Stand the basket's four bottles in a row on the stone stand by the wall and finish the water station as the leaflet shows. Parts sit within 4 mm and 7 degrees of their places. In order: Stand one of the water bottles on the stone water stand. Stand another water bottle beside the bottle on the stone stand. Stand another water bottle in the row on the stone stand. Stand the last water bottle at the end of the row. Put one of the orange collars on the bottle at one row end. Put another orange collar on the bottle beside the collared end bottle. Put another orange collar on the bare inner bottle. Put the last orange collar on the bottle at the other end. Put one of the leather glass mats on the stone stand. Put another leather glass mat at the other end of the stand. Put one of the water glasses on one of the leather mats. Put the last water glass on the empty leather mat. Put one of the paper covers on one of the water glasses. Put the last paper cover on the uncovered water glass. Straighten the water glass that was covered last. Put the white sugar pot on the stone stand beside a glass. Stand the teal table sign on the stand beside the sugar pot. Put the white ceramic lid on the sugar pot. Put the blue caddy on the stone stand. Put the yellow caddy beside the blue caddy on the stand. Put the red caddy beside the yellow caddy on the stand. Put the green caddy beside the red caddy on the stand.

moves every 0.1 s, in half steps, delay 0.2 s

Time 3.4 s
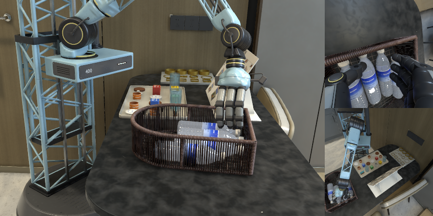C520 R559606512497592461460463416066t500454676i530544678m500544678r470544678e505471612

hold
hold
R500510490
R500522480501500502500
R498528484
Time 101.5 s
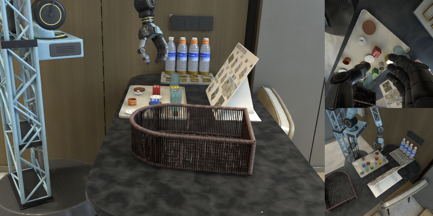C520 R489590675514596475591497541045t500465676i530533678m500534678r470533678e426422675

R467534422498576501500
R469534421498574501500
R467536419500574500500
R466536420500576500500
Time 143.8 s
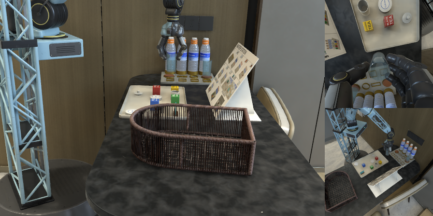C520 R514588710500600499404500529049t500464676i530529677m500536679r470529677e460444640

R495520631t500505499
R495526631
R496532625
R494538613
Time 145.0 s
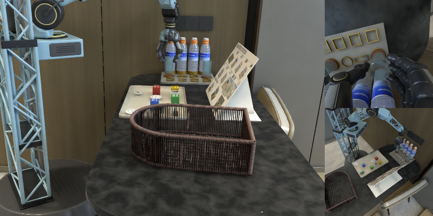C520 R512602757500600500404500529049t500464676i530529677m500536679r470529677e474462674

R500506497503500500500
R504514495502500503500
R504514495502500503500
R503512498t500504499m500494499
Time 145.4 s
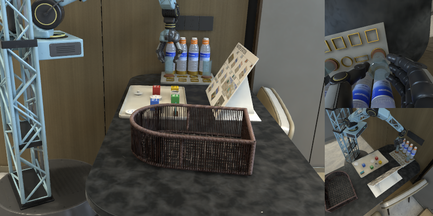C520 R512604757499600501404499529049t500464676i530529677m500536679r470529677e475463673

Rt500501500m500498500
R500504500t500499500m500501500
R500502500i500501500r500501500
Rt500499500i500502500m500501500r500502500
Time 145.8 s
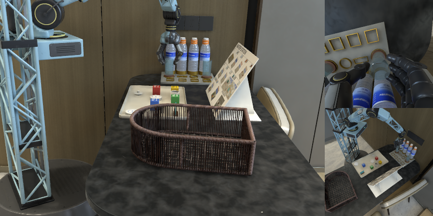C520 R513606756499600501404498529050t500463676i530529677m500537679r470529677e476465673

Rt500499500
Rt500496500i500504500m500503500r500504500
Rt500494499i500509500m500506499r500509500
Ri500509500m500505499
Rm500501499r500506500
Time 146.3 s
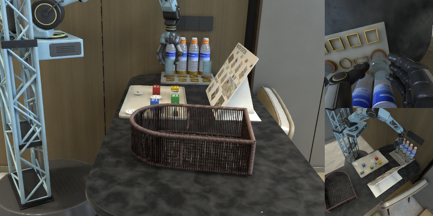C520 R513606756499600501404498529055t500461676i530532677m500539679r470532678e476465673

Rt500499500
R499496498t500502500i500499501m500498500r500499501
R495478494t500505500i500496500m500495500r500496500
R491460485m500492500
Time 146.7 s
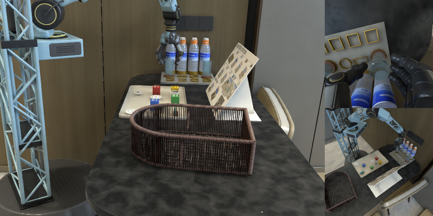C520 R513606756499600501404498529061t500457676i530540678m500542678r470539678e475464673

R485452461500498500500t500505500i500495500m500495500r500495500
R482458435501496502500t500505500i500496500m500495500r500496500
R481470404503494500500t500505500i500496500m500495500r500496500e476456417
R479482382503492500500t500501500i500499500m500499500r500499500
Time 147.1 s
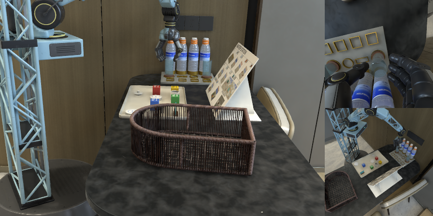C520 R510597749499600502404498527049t500463676i530534678m500535678r470534678e471456665

R476494372503490500500t500504499i500498500m500497499r500498500
R478502370504490502500t500501500i500501500m500499500r500501500
R479510372504490502500t500504500i500499500m500498500r500499500
R482514372504490502500t500500501m500499500
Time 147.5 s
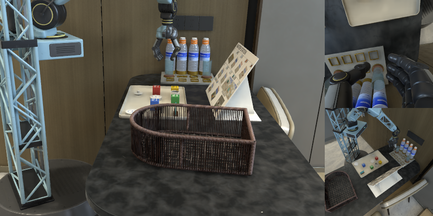C520 R505595723499600505402498521042t500466675i530532678m500532678r470532678e464447645

R480518374503490500500t500502500
R480522374503490500500t500499500i500499500r500499500
R480524374503490500500
R482528372504490502500
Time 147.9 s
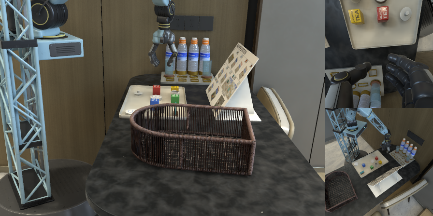C520 R502598699499600507401498514040t500467676i530532678m500531678r470532678e458444627

R483534374504490502500e477516402
R483540377504492499500e479522405
R483546384503492500500e483524417
R483550397503494500500e489528430
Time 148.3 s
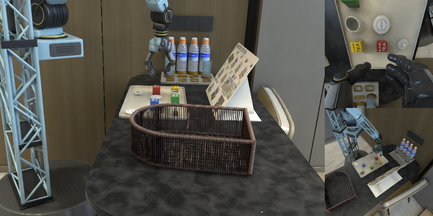C520 R498604673498599511400497507041t500466676i530531678m500531678r470531678e452446607

R489550427
R494542459500498500500
R498524484
R499510493
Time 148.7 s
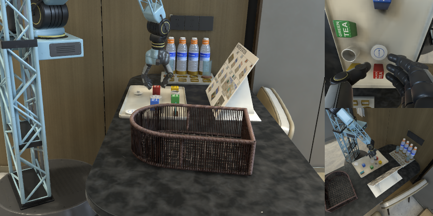C520 R495615654498599513400497503041t500466676i530531678m500531678r470531678e452452595

hold
R500500500
hold
hold
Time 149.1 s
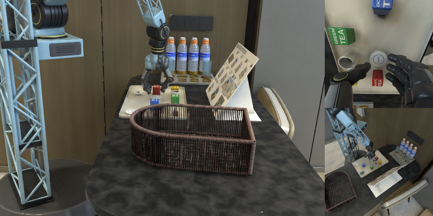C520 R495617652498599513400497502041t500466676i530531678m500531678r470531678e452453595

R498512501
R498524501
R498530501
R500524500t500502500i500499500m500499500r500499500
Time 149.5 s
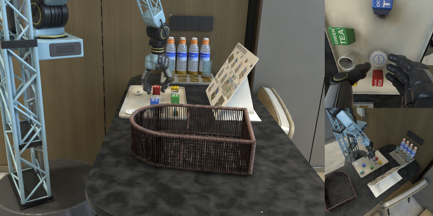C520 R494620652498599512400497502041t500466676i530531678m500531678r470531678e454454596

R500514500t500505500i500496500m500496500r500496500
R500506500
R500502500t500505500i500496500m500501500r500496500
R500504500t500505500i500496500r500496500
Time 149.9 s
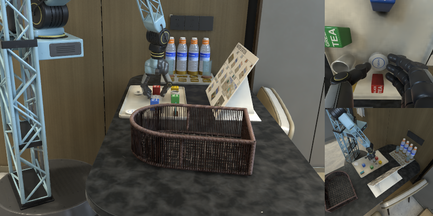C520 R494623652498599513400497503039t500468676i530529678m500530678r470529678e457456597

Rt500505500i500496500r500496500
Rt500501500i500501500m500498500r500501500
Rt500505499i500498500m500495500r500499500
Rt500508497i500496499m500493499r500497499
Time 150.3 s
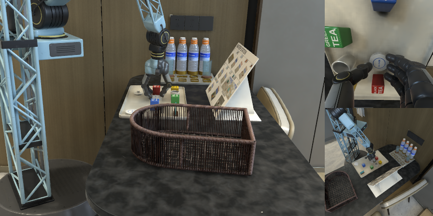C520 R495623652498599512400498503036t500472676i530526678m500532678r470525678e457456598

Rt500509497i500495499m500492498r500495499
R498502501
R498500501
R498498501
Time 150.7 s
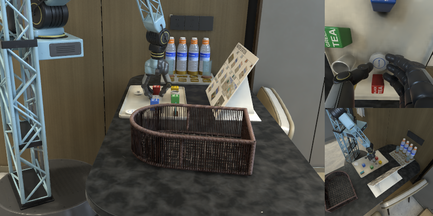C520 R495623652498599512400498503035t500473675i530525678m500531679r470521677e457456598

R500496500t500507498i500497499m500493498r500501500
R500494500t500506498m500494498r500502500
R500486500
R500468500
R501446502m500494499
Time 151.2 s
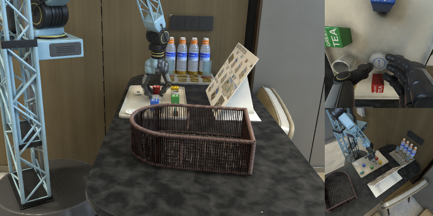C520 R494621653498599512400497502035t500473675i530525678m500531678r470522677e456455597

R508430514
R519422528
R539424553500500503500t500507498m500493498r500499500
R556430575499500506500t500508498i500496499
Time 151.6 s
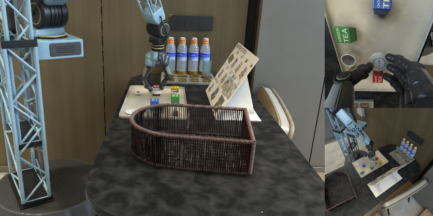C520 R496610654498599512400498503035t500473675i530525678m500531679r470523677e448448596

R570440593501500507500m500492498r500498500
R573450600502500506500
R574460605502500506500
R575466606501500504500t500507498i500497499m500493498r500501500e561538549
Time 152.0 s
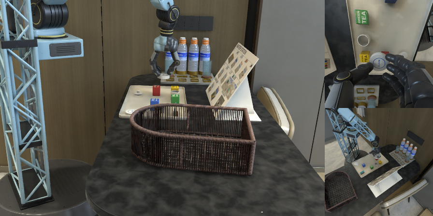C520 R508596670494599512400494503035t500473676i530525678m500531678r470522677e453448603

R578472607501500504500t500508497i500496499r500501500
R577476605501500504500m500492498r500500499
R578480607501500504500r500499500
R577482605501500504500
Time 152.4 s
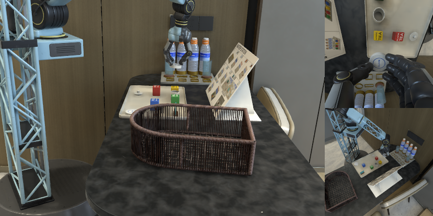C520 R526588695490599512401489503035t500473675i530525678m500531678r470522677e466457615

R577486605500500503500
R577488605500500503500
R576492608500500503500
R577496605502500503500
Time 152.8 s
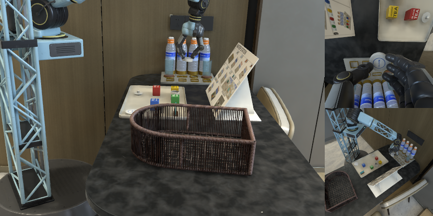C520 R542585717485598512401485502035t500473675i530525678m500531678r470521677e479469633

R573500600502500503500
R569504596500500503500
R562508586e528578598
R555514577500500500500
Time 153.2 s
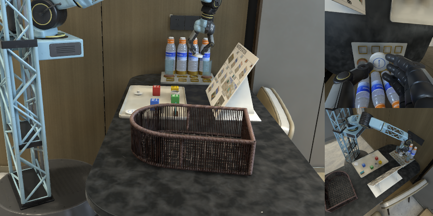C520 R556584736481597513402481502035t500473675i530525678m500531678r470521677e489485654

R550516565
R542524554
R528530539
R516522521
